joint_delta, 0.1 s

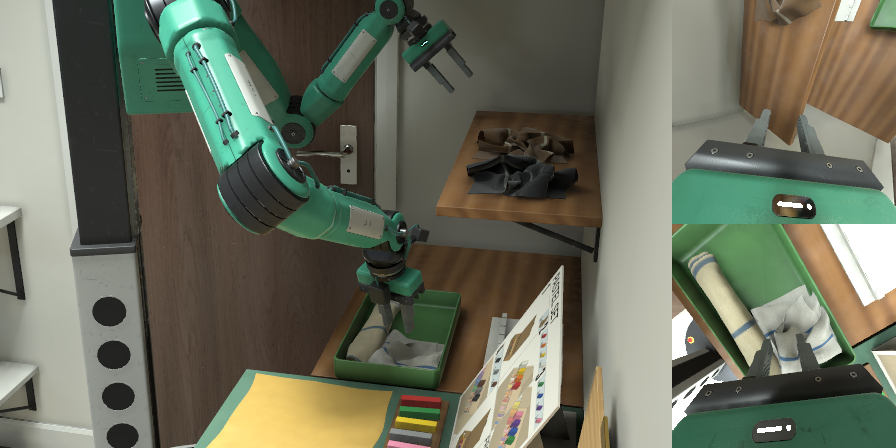R joints 24 60 -71 109 42 -48 10, 418 -290 878, 21 21 -96, 71 -70 0, 36. L joints 31 9 -20 118 19 -100 -79, 625 119 1234, 63 -24 -74, -70 23 -68, 40. Torso joints 882. Base. Camera 113 -1744 1629, 12 93 -35, 99 -13 -1

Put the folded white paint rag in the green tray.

R513499473481504538406500 L499500500500500501500500 T501 B500500500
